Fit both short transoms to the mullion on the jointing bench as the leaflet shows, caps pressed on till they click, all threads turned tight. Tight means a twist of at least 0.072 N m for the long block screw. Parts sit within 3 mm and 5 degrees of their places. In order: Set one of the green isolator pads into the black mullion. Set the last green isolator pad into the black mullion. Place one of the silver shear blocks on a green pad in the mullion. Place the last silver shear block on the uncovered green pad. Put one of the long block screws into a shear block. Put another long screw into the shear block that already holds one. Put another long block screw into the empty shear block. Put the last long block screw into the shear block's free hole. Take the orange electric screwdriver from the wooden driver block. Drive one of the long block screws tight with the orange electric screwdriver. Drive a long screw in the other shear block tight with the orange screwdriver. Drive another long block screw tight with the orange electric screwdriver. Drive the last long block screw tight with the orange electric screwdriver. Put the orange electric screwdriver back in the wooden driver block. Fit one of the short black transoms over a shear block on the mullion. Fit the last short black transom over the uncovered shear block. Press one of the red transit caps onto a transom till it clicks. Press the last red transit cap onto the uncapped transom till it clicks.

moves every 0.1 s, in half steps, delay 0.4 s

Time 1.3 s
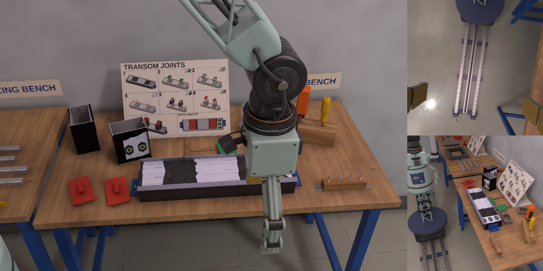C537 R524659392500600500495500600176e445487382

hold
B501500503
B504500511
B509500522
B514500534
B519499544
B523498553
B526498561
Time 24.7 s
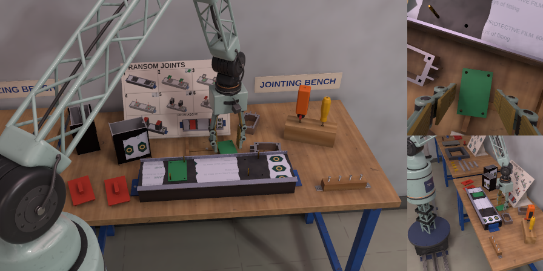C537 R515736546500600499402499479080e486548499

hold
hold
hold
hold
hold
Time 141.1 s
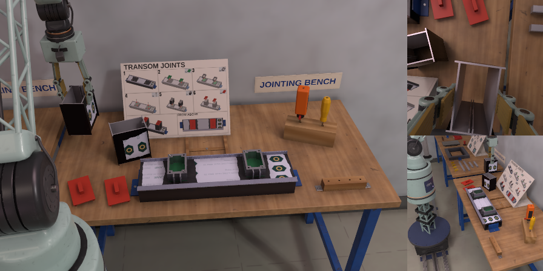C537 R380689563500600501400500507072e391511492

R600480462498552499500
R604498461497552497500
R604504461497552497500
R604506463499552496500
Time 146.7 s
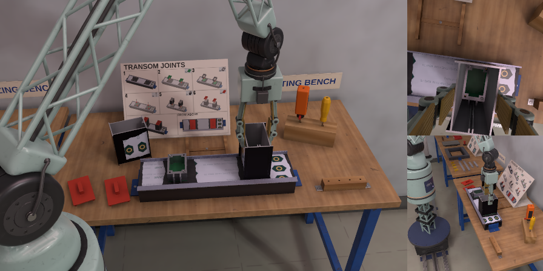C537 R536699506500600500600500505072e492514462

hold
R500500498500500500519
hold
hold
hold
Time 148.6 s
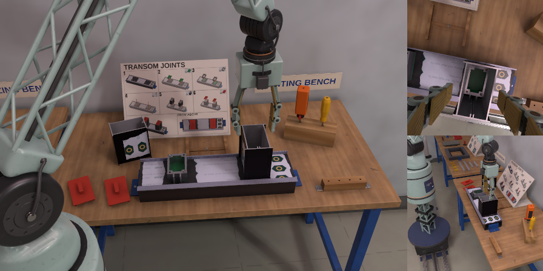C537 R533686507501600501598499521097e484505457

R440498522500426500500
R439500520500426500500
R440502522500426502500
R440504522499426502500
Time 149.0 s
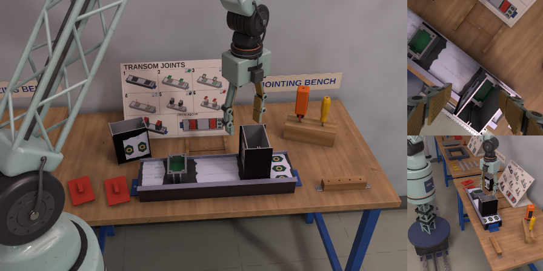C537 R523684511500600500575500566097e478503459

R441506521499426502500
R440506522500424502500
R441506521501424504500
R440506522501426504500
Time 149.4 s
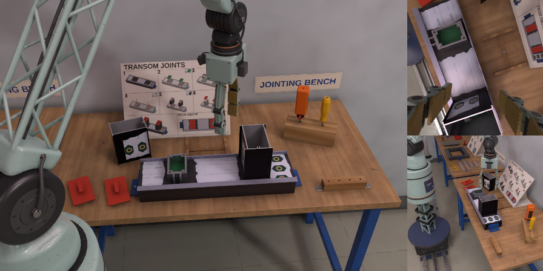C537 R510684515501600500528500596097e470501463

R440506522500426502500
R441504519500426502500
R440506522500426502500
R441508521500426502500
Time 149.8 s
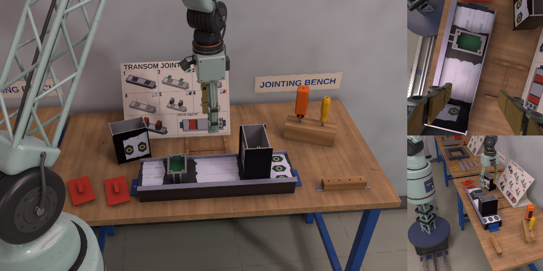C537 R498686519501600500478500597097e465501466

R440506522500426502500
R440504522500426502500
R440506522500426502500
R441506521500426502500
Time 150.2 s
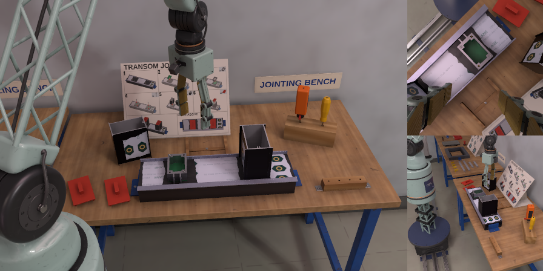C537 R484687524501600500424501565097e456501471

R441506521499424502500
R440506522499424502500
R440506522501426504500
R441506521501426504500
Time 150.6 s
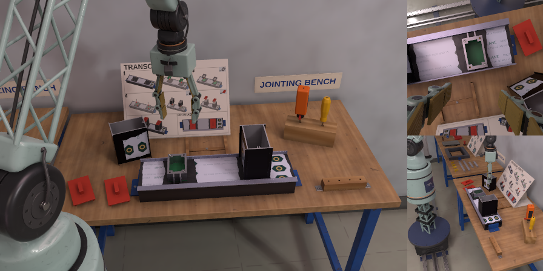C537 R472688528501600500402501521097e450501474

R441506521500426502500
R440506522500426502500
R440506522500426502500
R441506521501426504500
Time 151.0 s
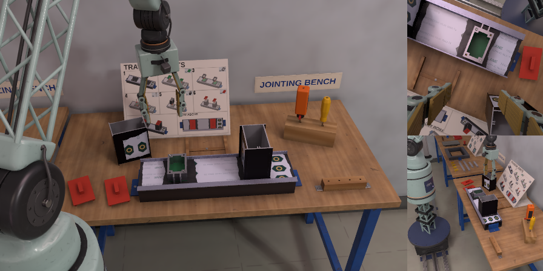C537 R458690534501600499410500457097e440502479

R441508521501426504500
R441508521500424502500
R440510522500424502500
R441512521500428502500
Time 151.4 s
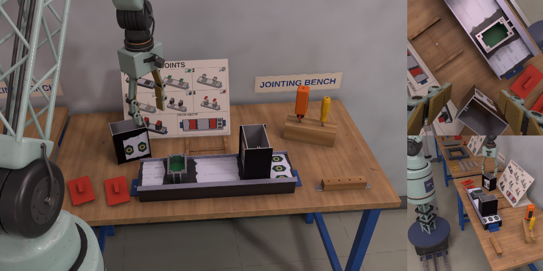C537 R444691538501600499447500415097e432503483

R449514517500434502500
R456516515501442504500
R472514511501460504500
R487512505502476501500
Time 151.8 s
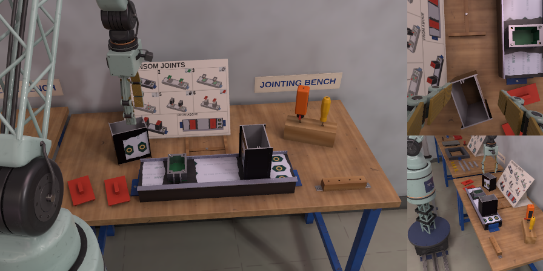C537 R432693543501600499501499400097e423505487

R494506501502490501500
hold
hold
hold
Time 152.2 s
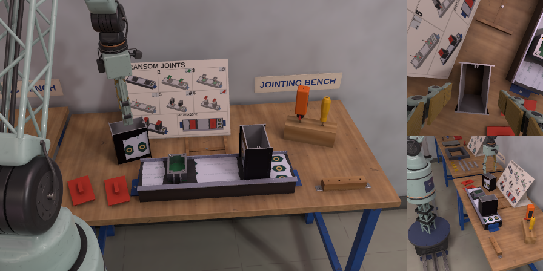C537 R425696545501600499531499405097e420507489

R500514500500500500492
R502530500
R500548500
R500558500
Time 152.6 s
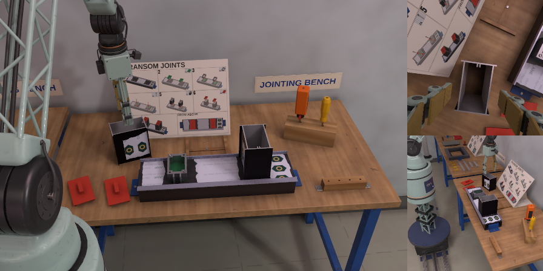C537 R425696545500600500534500406097e419508490

R500560500
R500554500
R500536498
R500522498
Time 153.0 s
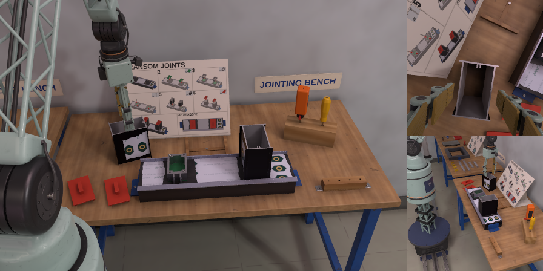C537 R425704545500600500534500406089e420512494

R500510500
hold
hold
R500500500500500500473
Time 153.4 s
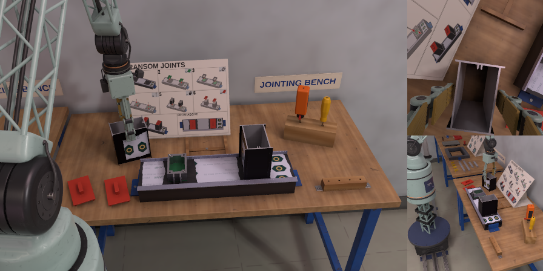C537 R425715545500600500534500406089e421520502

R500500500
hold
hold
hold
hold
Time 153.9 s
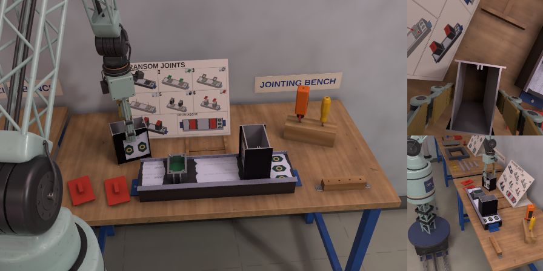C537 R425715545500600500534500406089e421521502

hold
hold
R500482500
R502460500500506500500
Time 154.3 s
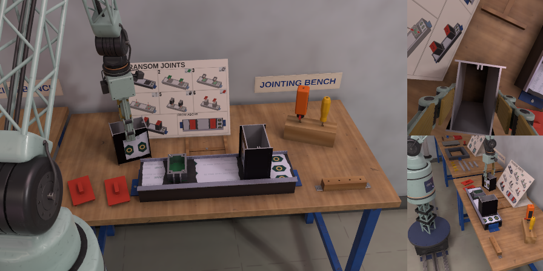C537 R425715545500600500534500406072e421520502

R509426494500534500500
R515406486500564500500
R528398472500574500500
R541406460500572500500
R557426450500570500500
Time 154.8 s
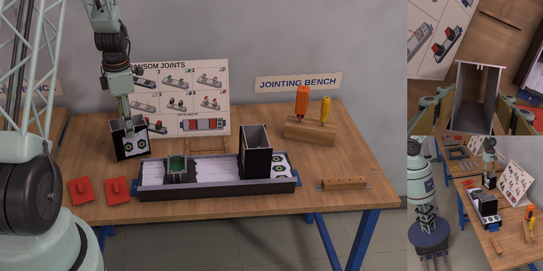C537 R425709545500600500529500404072e420518499

R567444439498570500500
R576462433498570500500
R579474428496570499500
R580484426496570499500
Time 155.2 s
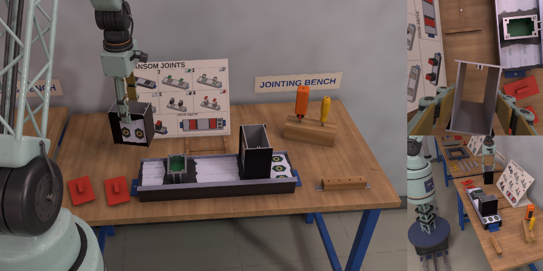C537 R432689538500600501475501403072e423503483

R580490426497570497500
R580496426497568497500
R576504427496566499500
R569518439496562499500
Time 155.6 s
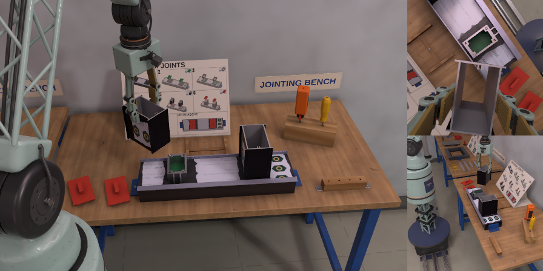C537 R451682522498600501425500434072e436493468

R554528451495554497500
R530530472497532497500
R510528489497514497500
R501514498
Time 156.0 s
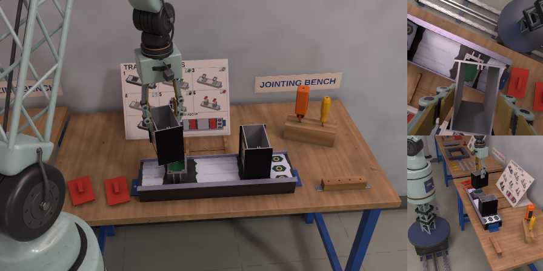C537 R465682508498600501404499474072e444491461

R500504502
R500498500
hold
hold
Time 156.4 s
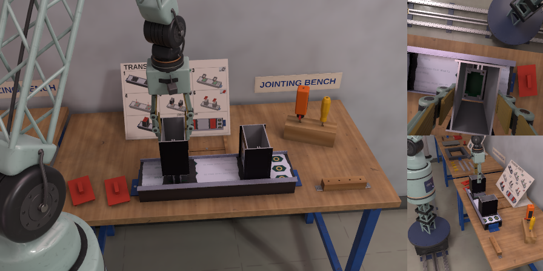C537 R471688503500600500400500495072e451494463

hold
hold
R500502500
R500506502
R500508502
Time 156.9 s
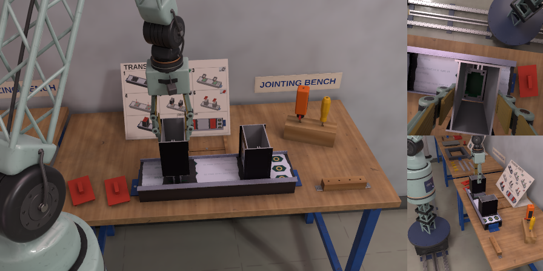C537 R471689503500600500400500495072e451494464

R500506500
R500506500
R500508500
R500508500
